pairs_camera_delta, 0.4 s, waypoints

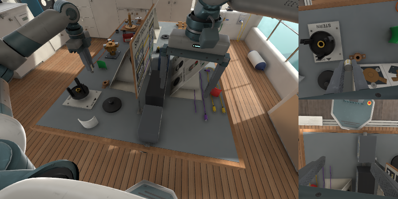R 112 -36 411, 0 65 76, -95 -23 20, 128. L -323 -178 699, 0 64 77, 14 -76 63, 21. Base. Camera 579, 0 -65 -76

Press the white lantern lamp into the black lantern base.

R: position x=-1 y=+0 z=+0 rotation rx=+0.1 ry=+0.1 rz=-0.1 | L: position x=-70 y=+38 z=-76 rotation rx=-0.6 ry=-0.3 rz=-0.4 grip=-21 | base forward=+0 left=+0 turn_left=+0.0
